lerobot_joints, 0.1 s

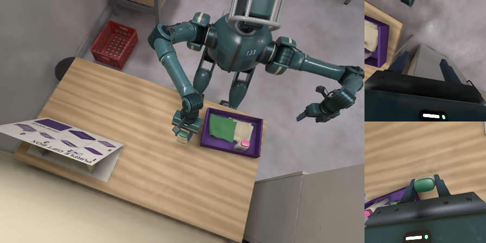R joints 127 20 -119 75 -67 74 52, 584 -119 991, 32 -1 -95, -7 -100 -1, 45. L joints 147 83 -116 113 -71 115 -132, 324 404 994, 1 0 -100, -26 96 0, 80. Torso joints 248. Base. Camera 853 -87 1883, -34 -6 -94, -31 95 5
{"right_j1.pos": 127.0, "right_j2.pos": 19.7, "right_j3.pos": -119.4, "right_j4.pos": 75.0, "right_j5.pos": -66.9, "right_j6.pos": 74.1, "right_j7.pos": 51.5, "right_grip.pos": 41, "left_j1.pos": 147.1, "left_j2.pos": 82.7, "left_j3.pos": -115.7, "left_j4.pos": 113.0, "left_j5.pos": -70.8, "left_j6.pos": 115.3, "left_j7.pos": -131.6, "left_grip.pos": 73, "t1.pos": 247.6, "forward.pos": 0.0, "left.pos": 0.0, "turn_left.pos": 0.0}

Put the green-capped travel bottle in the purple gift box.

{"right_j1.pos": 127.4, "right_j2.pos": 16.4, "right_j3.pos": -117.1, "right_j4.pos": 76.5, "right_j5.pos": -65.9, "right_j6.pos": 74.2, "right_j7.pos": 53.5, "right_grip.pos": 38, "left_j1.pos": 147.1, "left_j2.pos": 82.7, "left_j3.pos": -115.7, "left_j4.pos": 113.0, "left_j5.pos": -70.8, "left_j6.pos": 115.3, "left_j7.pos": -131.6, "left_grip.pos": 73, "t1.pos": 247.7, "forward.pos": 0.0, "left.pos": 0.0, "turn_left.pos": 0.0}
